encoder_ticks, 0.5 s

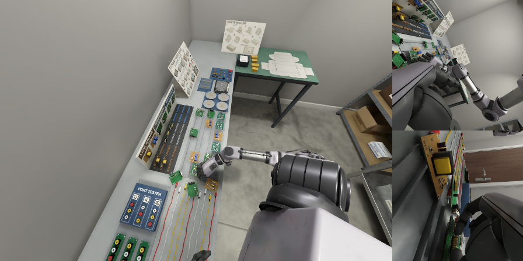R joints -35 39 116 100 -39 -135, 311 -252 20, 73 22 -65, -14 97 18, 10, tips 15 27 109, 22 61 110, 5 44 65, -12 41 57, -27 39 53. L joints -52 23 141 109 -74 12, 65 53 235, -60 -77 22, -75 64 19, 96, tips 15 12 123, 26 -105 124, 5 -106 125, -16 -106 122, -40 -102 103. Torso joints 563. Base. Head -57 57. Camera 198 -59 805, 29 -46 -84, -84 -54 0
1651,2497,3372,3189,1602,510,10,15,27,109,22,61,110,5,44,65,-12,41,57,-27,39,53,1461,2312,3647,3286,1202,2185,96,15,12,123,26,-105,124,5,-106,125,-16,-106,122,-40,-102,103,563,0,0,2048,1397,2699

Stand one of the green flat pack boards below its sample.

1664,2515,3449,2896,1751,1116,0,16,38,104,21,52,105,5,45,63,-12,43,56,-27,40,51,1462,2312,3647,3286,1201,2186,96,15,12,123,26,-105,124,5,-106,125,-16,-106,122,-40,-102,103,563,0,0,2048,1397,2699
